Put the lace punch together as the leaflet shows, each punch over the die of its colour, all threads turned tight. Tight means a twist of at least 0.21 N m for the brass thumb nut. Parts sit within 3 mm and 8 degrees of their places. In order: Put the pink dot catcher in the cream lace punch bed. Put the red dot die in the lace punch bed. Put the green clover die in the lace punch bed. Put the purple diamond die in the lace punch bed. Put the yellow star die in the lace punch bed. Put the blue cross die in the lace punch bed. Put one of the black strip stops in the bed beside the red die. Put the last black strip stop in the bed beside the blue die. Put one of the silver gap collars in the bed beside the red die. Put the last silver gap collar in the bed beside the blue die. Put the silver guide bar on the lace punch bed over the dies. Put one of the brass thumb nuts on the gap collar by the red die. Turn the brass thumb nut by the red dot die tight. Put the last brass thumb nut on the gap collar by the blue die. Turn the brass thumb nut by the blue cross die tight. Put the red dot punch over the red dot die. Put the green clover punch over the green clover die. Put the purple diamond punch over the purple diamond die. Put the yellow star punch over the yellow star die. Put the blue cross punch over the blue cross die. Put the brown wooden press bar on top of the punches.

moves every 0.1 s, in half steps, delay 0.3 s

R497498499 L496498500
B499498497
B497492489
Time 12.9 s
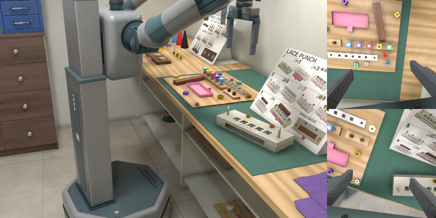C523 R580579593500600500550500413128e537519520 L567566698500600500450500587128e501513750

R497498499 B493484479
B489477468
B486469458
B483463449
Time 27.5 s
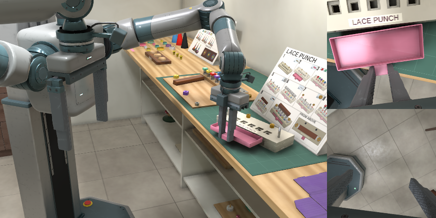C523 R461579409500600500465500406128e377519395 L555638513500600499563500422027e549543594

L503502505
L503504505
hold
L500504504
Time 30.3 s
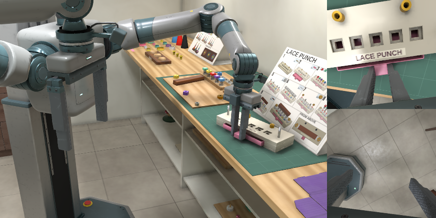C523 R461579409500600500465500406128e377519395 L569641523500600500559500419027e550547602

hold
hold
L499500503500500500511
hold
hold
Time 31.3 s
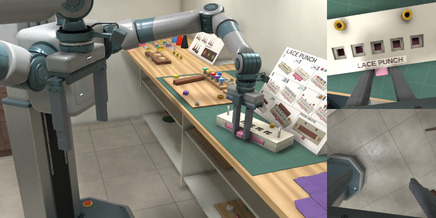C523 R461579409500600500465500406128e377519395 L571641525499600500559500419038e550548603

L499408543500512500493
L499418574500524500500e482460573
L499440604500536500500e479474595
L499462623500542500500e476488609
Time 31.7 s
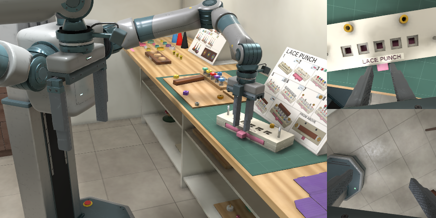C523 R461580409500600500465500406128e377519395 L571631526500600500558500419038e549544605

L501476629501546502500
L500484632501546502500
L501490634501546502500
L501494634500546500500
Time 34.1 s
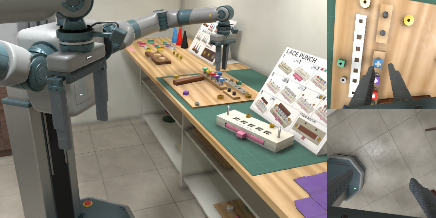C523 R461579409500600500465500406128e377519395 L572617659500600499416500446031e497563693

L499510630503546501500
L500524625502546499500
L501538619502546499500
L500558599502542499500
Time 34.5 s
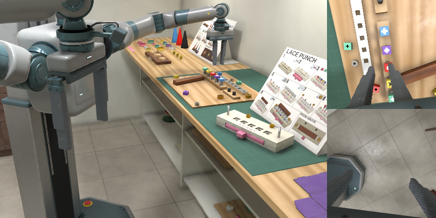C523 R461579409500600500465500406128e377519395 L572617682500600499404500472031e491566696

L500570575502534499500
L500566545503522498500
L499548522
L499526506
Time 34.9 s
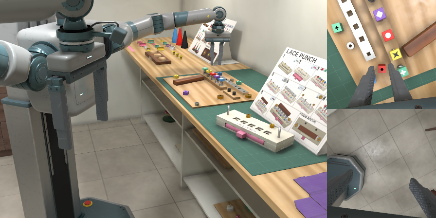C523 R461579409500600500465500406128e377519395 L573625701500600499400500498031e489568697

hold
hold
hold
hold
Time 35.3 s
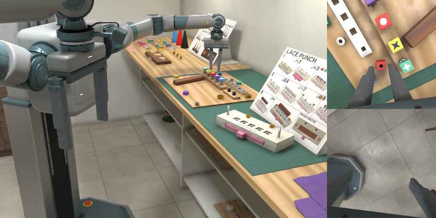C523 R461579409500600500465500406128e377519395 L573634706500600500400500505031e488569697

hold
L498498497
hold
L498496497
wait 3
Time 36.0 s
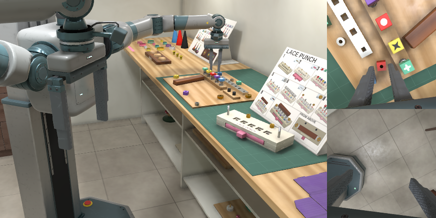C523 R461579409500600500465500406128e377519395 L573634705500600500400500505031e488569697

L496510498500502500500
L498524497501504502500
L497530499
L500524500500504500500
L497518499
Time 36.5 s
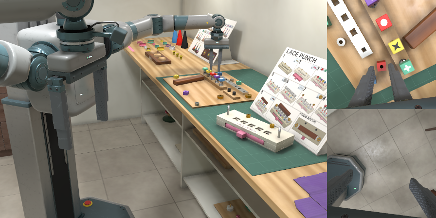C523 R461579409500600500465500406128e377519395 L573634705500600500400500505031e488569697

L497512499
L497506499
hold
hold
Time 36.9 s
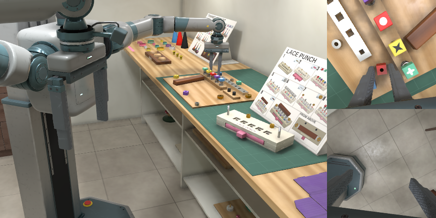C523 R461579409500600500465500406128e377519395 L573639705500600500400500507031e488569697

L497498499500500500469
hold
hold
hold
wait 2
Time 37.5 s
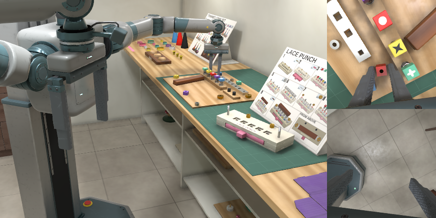C523 R461579409500600500465500406128e377519395 L573640705500600500400500508031e488570697

L499492498
L499468498
L498438497500498500500
L497406488500496500500
L497392476500492500500
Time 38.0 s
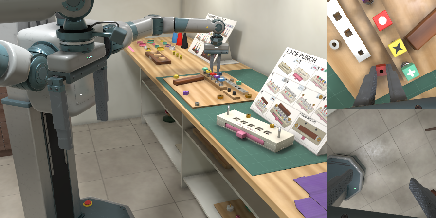C523 R461579409500600500465500406128e377519395 L573640705500600500400500507021e488570697

L497412450500490500500
L498446426501488502500
L496476396501488502500
L498490376498486501500
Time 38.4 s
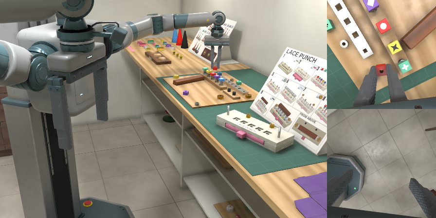C523 R461579409500600500465500406128e377519395 L573627703500600500400500505021e488568697

L495494364498484501500
L495496359497482499500
L496496358497484499500
L496496358497484499500
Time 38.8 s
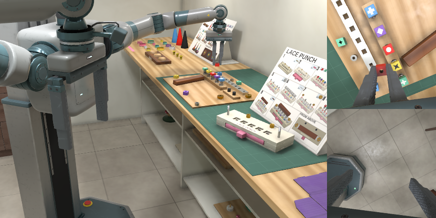C523 R461579409500600500465500406128e377519395 L573620688500600501400500498021e490567697

Re502500499 L496496358498484501500e547478473
L495496359498482501500e553472467
L496496361498482501500
L497496360497484499500
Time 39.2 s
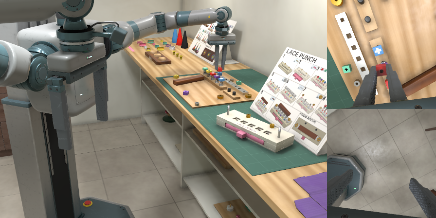C523 R461579409500600500465500406128e377519395 L573620663500600501401500488021e495566694

L497496360497484499500
L497496360497484499500
L495496359498484501500
L495496359498484501500
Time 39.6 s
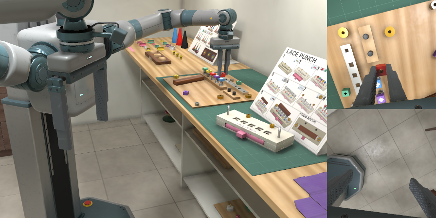C523 R461579409500600500465500406128e377520395 L572620639500600501403500477021e504561688

L496496361500484500500e574470426
L496496361499484498500e572470419
L496496361499484498500e571470413
L496496361497484499500e569478407
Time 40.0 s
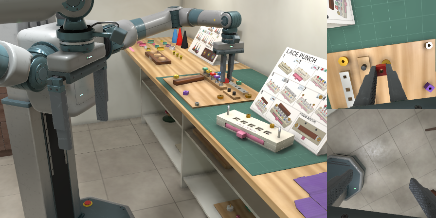C523 R461579409500600500465500406128e377520395 L572619615499600500405500468021e516557678

L497496363498482501500e566478402
L497496363498482501500e564478394
L497496363499484498500
L497496363499484498500
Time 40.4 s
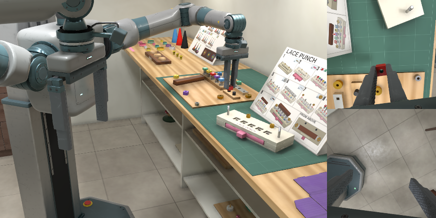C523 R461579409500600500465500406128e377519395 L572619590500600501409500458021e529552663

L496498368499484498500
L497504382499486498500
L498530409499488498500
L498552440497488499500e522520444
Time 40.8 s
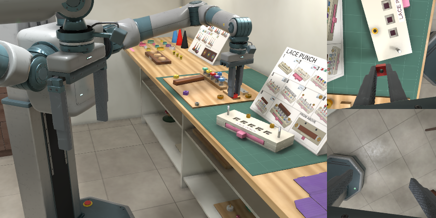C523 R461579409500600500465500406128e377519395 L572619566500600501414500449021e540548645

L498560471e513522471
L499550491e508520486
L499528498e504516495
L498510501500500500500
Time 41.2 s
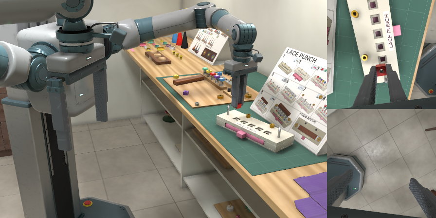C523 R461580409500600500465500406128e377520395 L571623549500600501418500442021e546549629

hold
L499498503
hold
hold
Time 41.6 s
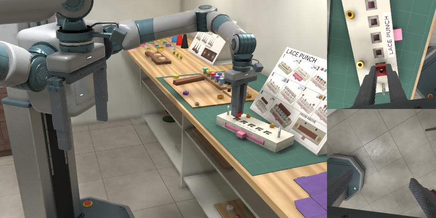C523 R461579409500600500465500406128e377520395 L571630547500600500419500441021e546551628

hold
L498498504
L499500506
hold
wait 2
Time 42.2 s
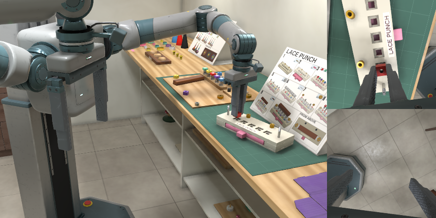C523 R461579409500600500465500406128e377520395 L572630547500600500419500441021e547552628

L498500501
L500504500
L500510500
L500514500
L498518501
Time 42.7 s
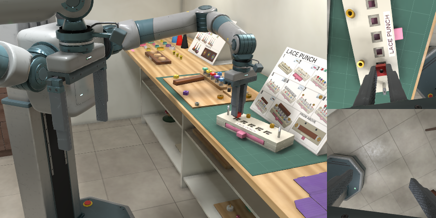C523 R461579409500600500465500406128e377520395 L572630547500600500419500441021e546552628

L499516503
L499510503
L499504503
hold
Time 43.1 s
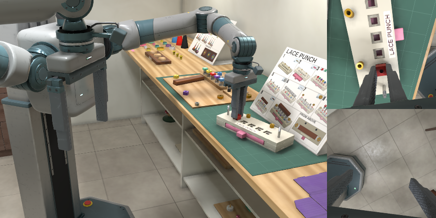C523 R461579409500600500465500406128e377520395 L572632547499600500419500441021e547553628

hold
L498500501500500500517
hold
hold
hold
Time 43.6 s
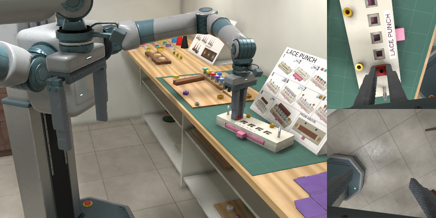C523 R461579409500600500465500406128e377520395 L572634547500600500419500441021e547554628

L498482504
L499456506
L502428518500504500500
L507412541500512500500
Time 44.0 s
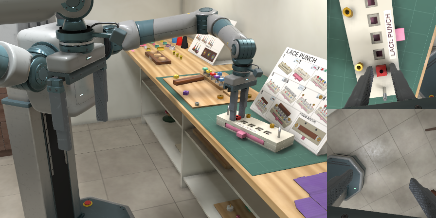C523 R461579409500600500465500406128e377520395 L572634547500600500419500441038e547554628

L513418570503524501500
L518440593503536501500
L520466608504544502500e472492569
L523486613504546502500
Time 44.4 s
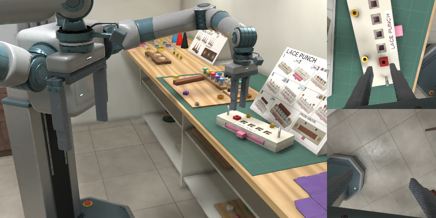C523 R461580409500600500465500406128e377520395 L573622551500600500417500444038e545550630

L522498614504546502500
L522506614506546501500
L523510616506548501500
L524514614504548500500
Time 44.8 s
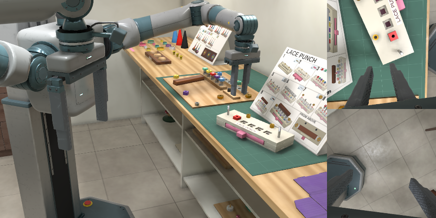C523 R461579409500600500465500406128e377520395 L576616569499600502406500467038e540547643

L523514616504548500500
L522514614504546500500e463514558
L523514613506546499500
L523514613506546499500
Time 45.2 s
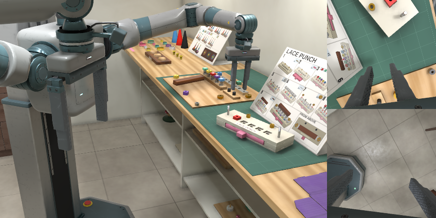C523 R461579409500600500465500406128e377520395 L581619589500600505400500495038e534551655

L523514613506548499500
L524514614504548500500
L523514613503548498500
L523514613505548497500
